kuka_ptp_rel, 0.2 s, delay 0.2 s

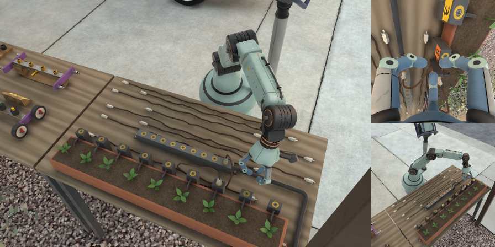R joints -37 27 59 -19 74 60, 535 314 999, 25 -6 -97, 90 -35 26, 26, tips 0 -21 133, 18 11 133, -18 11 133. Torso joints 123. Base. Camera 1095 350 1908, -57 -30 -77, -43 90 -3

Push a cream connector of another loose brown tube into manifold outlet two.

PTP_REL {A1 0.72, A2 1.90, A3 1.12, A4 1.52, A5 -1.90, A6 7.33}
GRIP(25.8)
